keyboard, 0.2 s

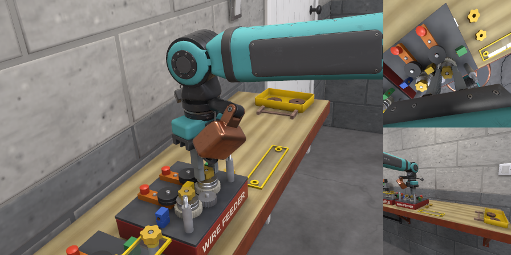R -5 373 601, -1 100 0, 76 0 65, 26. Camera 1350, -4 42 91, 100 9 0

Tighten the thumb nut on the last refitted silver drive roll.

> e23 x26
